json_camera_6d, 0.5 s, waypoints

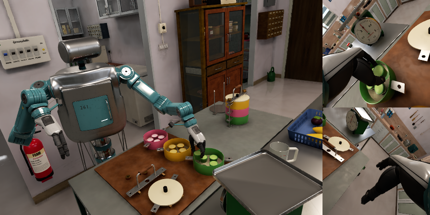R -390 158 815, 11 92 38, 65 23 -73, 96, tips 15 -12 123, 21 106 124, 4 106 125. L 178 222 1018, 11 92 38, -55 -27 79, 23, tips 16 -20 124, 15 -71 125, 7 -45 63. Base. Camera 714, -11 -92 -38
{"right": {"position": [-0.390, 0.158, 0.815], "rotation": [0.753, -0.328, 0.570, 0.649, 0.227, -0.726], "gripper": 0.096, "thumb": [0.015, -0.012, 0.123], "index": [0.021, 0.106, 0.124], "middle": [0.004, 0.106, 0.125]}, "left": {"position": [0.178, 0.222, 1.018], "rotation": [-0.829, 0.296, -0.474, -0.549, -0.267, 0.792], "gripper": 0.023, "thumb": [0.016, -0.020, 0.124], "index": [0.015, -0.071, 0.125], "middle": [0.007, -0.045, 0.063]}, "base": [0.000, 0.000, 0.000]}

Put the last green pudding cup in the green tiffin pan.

{"right": {"position": [-0.390, 0.158, 0.815], "rotation": [0.753, -0.329, 0.570, 0.649, 0.228, -0.726], "gripper": 0.096, "thumb": [0.015, -0.012, 0.123], "index": [0.021, 0.106, 0.124], "middle": [0.004, 0.106, 0.125]}, "left": {"position": [0.200, 0.223, 1.011], "rotation": [-0.825, 0.302, -0.478, -0.553, -0.261, 0.791], "gripper": 0.008, "thumb": [0.016, -0.030, 0.122], "index": [0.016, -0.062, 0.123], "middle": [0.007, -0.045, 0.063]}, "base": [0.000, 0.000, 0.000]}
